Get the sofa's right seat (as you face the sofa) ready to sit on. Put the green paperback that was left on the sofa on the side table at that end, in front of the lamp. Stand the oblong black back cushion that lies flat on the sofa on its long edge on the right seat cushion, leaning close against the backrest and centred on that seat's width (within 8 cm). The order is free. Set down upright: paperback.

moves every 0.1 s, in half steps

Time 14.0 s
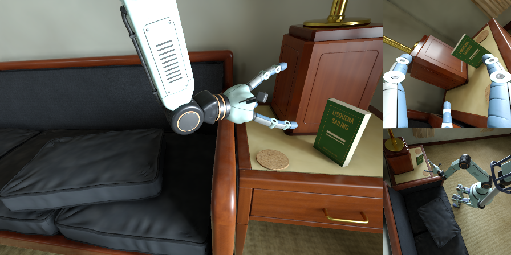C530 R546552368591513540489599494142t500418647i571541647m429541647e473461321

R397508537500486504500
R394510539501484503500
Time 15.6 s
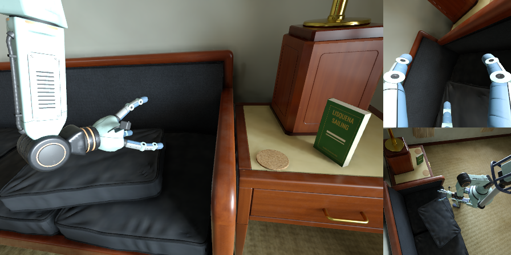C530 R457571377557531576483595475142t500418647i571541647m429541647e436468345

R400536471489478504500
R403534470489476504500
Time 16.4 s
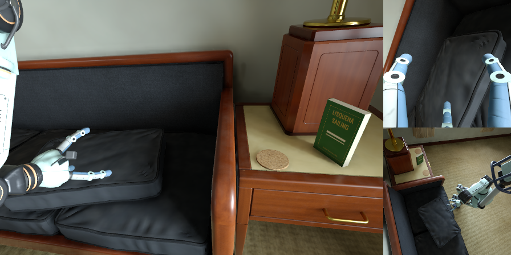C530 R411588363525543587494590457142t500418647i571541647m429541647e403486353

R409554471499476502500
R413562473499478502500
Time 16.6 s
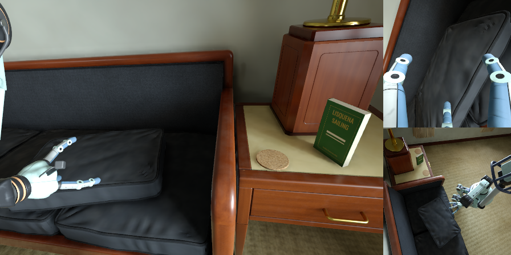C530 R401594359517543588497590456142t500418647i571541647m429541647e394494352

R424570478502482501500
R438578485505486503500
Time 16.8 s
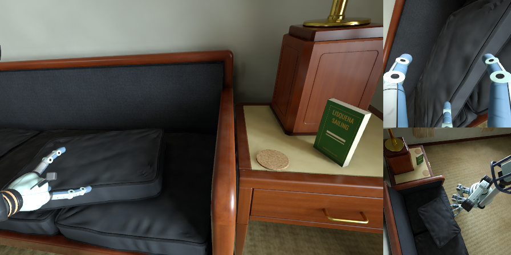C530 R392602357511543590500590457142t500418647i571541647m429541647e385503350

R457586492505492503500
R477584498505498503500
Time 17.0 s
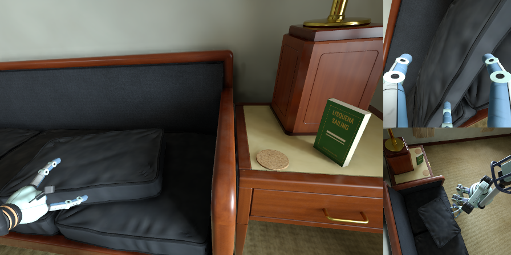C530 R387611356508541591500591459142t500418647i571541647m429541647e381513349

R485576499507502504500
R487566498507502504500
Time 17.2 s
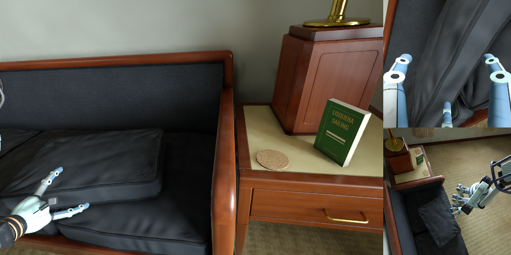C530 R385619356508538592499593462142t500418647i571541647m429541647e380523347

R489554499505502503500
R493540501505502503500
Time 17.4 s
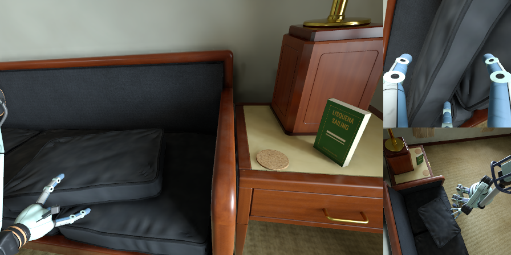C530 R384626356508536593498593465142t500418647i571541647m429541647e379529345

R496524500
hold
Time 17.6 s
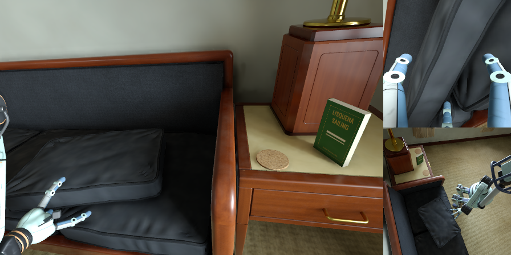C530 R383628356509534594497594466142t500418647i571541647m429541647e379533343

hold
hold
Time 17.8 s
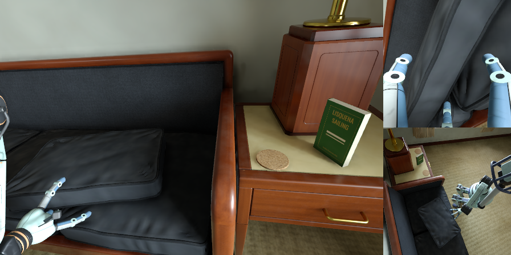C530 R383629356508534594497594466142t500418647i571541647m429541647e379533344

R502508510
R504516520
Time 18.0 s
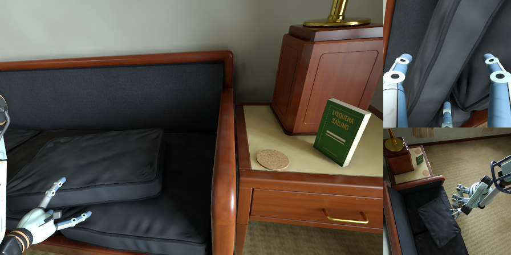C530 R384629357509534594497594466142t500418647i571541647m429541647e380533344

R502518523
R503516521
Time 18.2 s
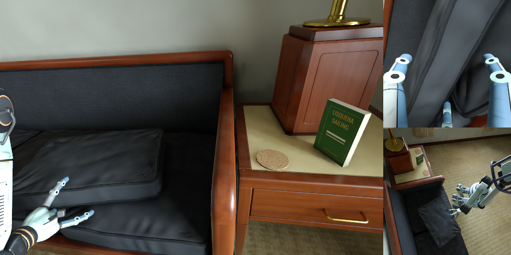C530 R384631359508534594497594466142t500418647i571541647m429541647e382534344

R502508514500500500500
hold
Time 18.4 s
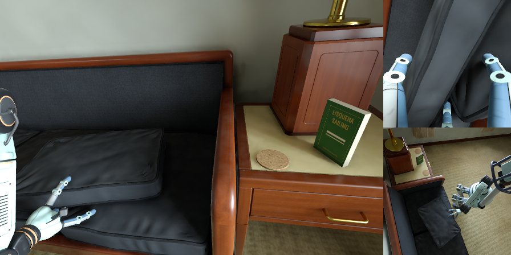C530 R384632360509534593497594466142t500418647i571540647m429541647e383534345

R498502504i500501500
hold
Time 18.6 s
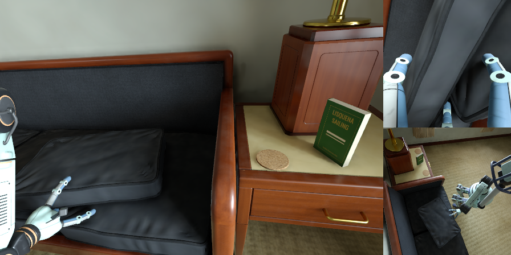C530 R384632360509535593497594465142t500418647i571540647m429541647e382534345

R500502504i500502500
R501502516
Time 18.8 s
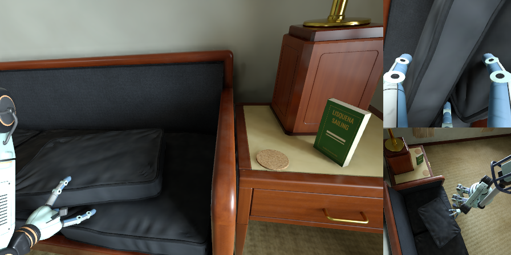C530 R384632361509535593497594465142t500418647i571540647m428541647e382534345

R503502530
R504500538i499502500m501499500
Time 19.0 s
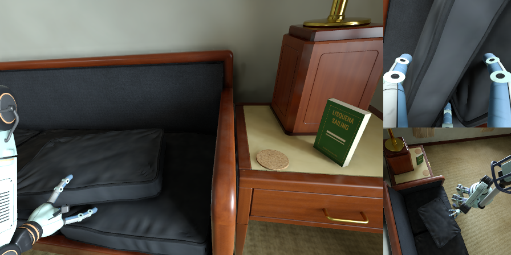C530 R384632363510536593498593465142t500418647i573541646m428543646e383533345

R504502542
R504502546i497501501m503496501
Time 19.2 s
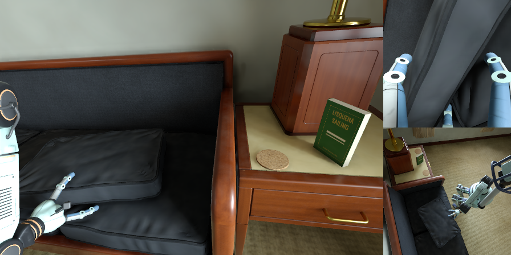C530 R385632366511536593498593464142t500418647i575542645m426545644e384531346

R505502549i495501502
R505504549m505493503
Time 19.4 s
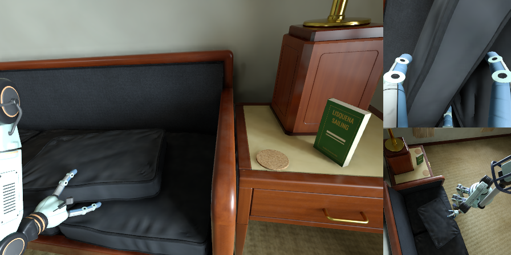C530 R385632369511537592498593463142t500418647i577542644m425545643e385530347

R503504544i491501503m506492504
R503504535i489500504m507491505
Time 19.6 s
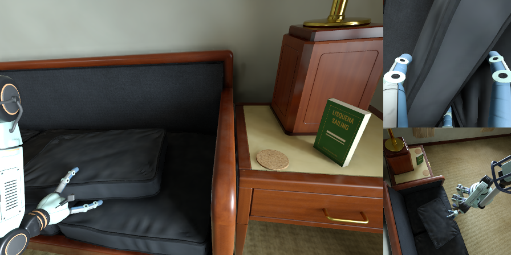C530 R385632372512537592499593463142t500418647i578542643m425544644e386528348

R503504526i487500505m508491505
Ri486499506m509491506
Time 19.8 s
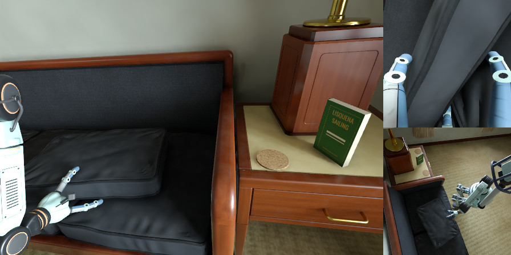C530 R385632372512537592499593463142t500418647i578542644m426543645e386528348

Ri485499506m509491505
Ri483499506m509492505
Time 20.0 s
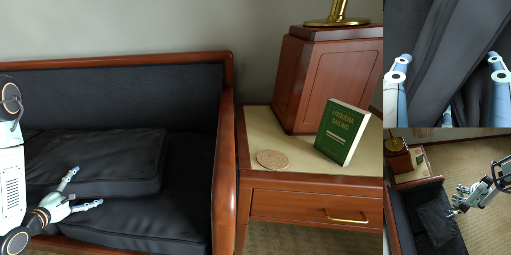C530 R385632372512537592499593463142t500418647i577542644m427541646e387528348

Ri482499506m509492505
Ri482499506
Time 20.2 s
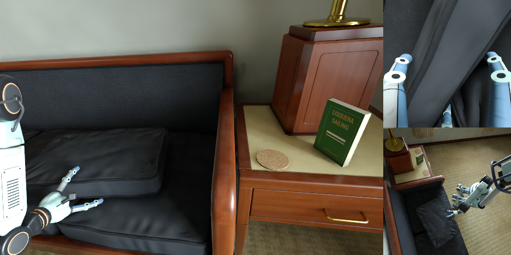C530 R385632372512537592499593463142t500418647i576541645m428541647e387528348

Ri481500506m508493504
Ri481500505
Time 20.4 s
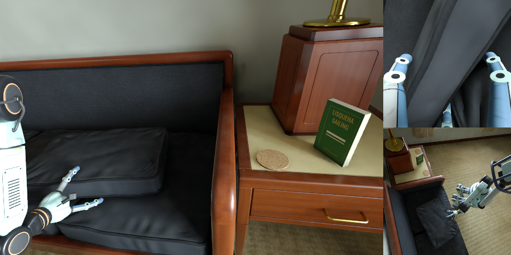C530 R386632373512537592499593463142t500418647i575540646m429540647e387528348

Ri480501505
R497504516508494506500
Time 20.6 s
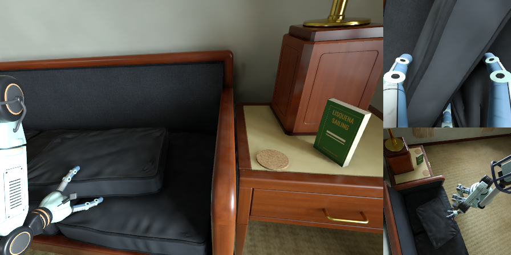C530 R386632373511536592499593463142t500418647i573540646m430540647e388529348

R493504519513494506500i482502504m506494502
R487502522516494503500i482502504
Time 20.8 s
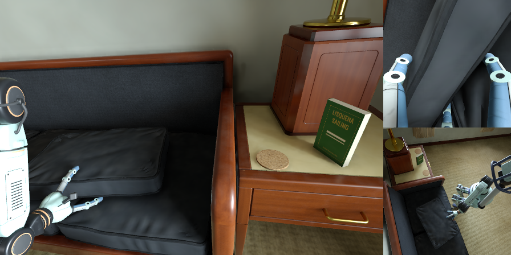C530 R385632374510534594500594466142t500418647i571539647m431539648e388530348

R483502525518494504500i482503504m505495502
R484502523516494503500m504496502
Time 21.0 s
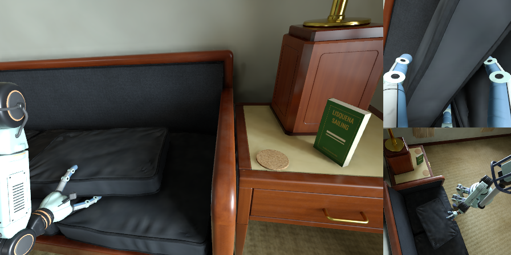C530 R383632375509529595502596471142t500418647i568539647m432539648e388532347

R486500520514494503500
R488500521513494504500i487504503m503497502
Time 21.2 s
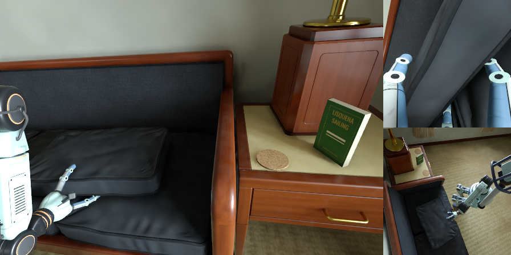C530 R382632377508525596503597474142t500418647i567540648m432539648e387534346

Rm502497502
R495502511506498505500i489503503m502497501
